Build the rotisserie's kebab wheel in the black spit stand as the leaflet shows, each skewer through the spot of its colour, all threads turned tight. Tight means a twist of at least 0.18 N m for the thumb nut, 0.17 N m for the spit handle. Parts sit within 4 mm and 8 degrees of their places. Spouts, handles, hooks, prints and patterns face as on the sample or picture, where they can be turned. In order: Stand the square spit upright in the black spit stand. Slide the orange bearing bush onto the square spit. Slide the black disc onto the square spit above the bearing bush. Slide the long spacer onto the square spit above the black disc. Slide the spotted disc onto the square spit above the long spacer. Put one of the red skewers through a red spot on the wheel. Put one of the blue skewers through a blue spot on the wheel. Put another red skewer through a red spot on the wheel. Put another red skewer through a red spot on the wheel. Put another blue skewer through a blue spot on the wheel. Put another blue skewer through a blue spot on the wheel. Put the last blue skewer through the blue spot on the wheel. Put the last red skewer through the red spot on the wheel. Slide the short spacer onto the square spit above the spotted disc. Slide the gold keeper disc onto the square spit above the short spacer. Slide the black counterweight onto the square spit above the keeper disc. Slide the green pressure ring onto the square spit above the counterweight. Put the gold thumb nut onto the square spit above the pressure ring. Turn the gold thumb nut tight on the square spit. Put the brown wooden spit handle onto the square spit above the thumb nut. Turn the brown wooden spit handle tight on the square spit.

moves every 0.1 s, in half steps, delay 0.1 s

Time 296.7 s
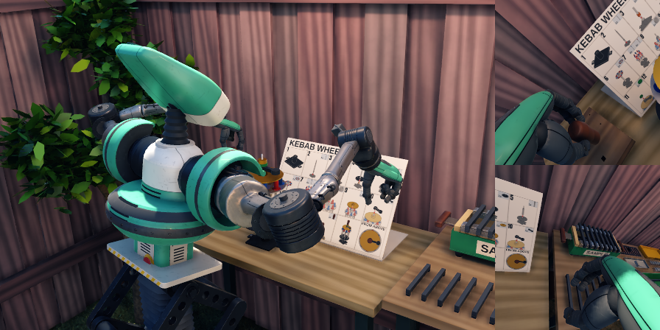C521 R577641564493598516592500539034t515522624i524571626m506571626r490540566l478539559e517608473 L482647688500600501418501443026t515474624i524433626m506432625r490458556l478458550e379611685

L550432416
L550432416
L550434414
L551438413499500497500t501486497r500499500e578434494
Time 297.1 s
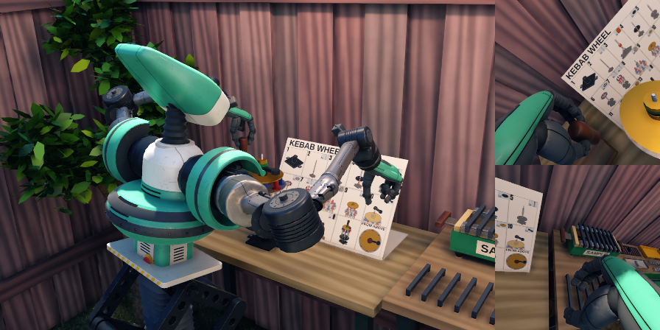C521 R577641564493598516592500539034t515522624i524571626m506571626r490540566l478539559e517608473 L492633670500600501418500443026t515474624i524433626m506432625r490458556l478458550e395597687

L552446411e579432484
L549456412
L538476429
L527494453500502500500
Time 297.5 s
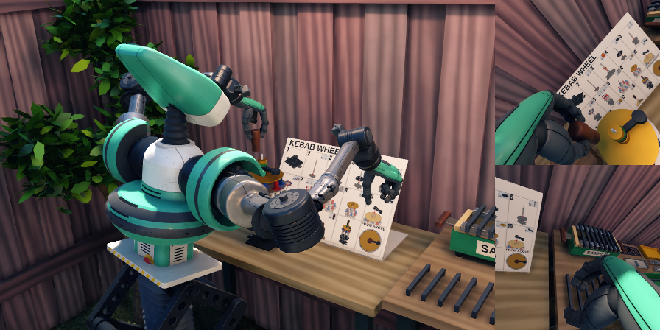C521 R577641564493598516592500539034t515522624i524571626m506571626r490540566l478539559e517609473 L502623652500600501418501443026t515474625i524433626m506432625r490457556l478458550e411585683

L512502479
hold
L499500502498500499500
hold
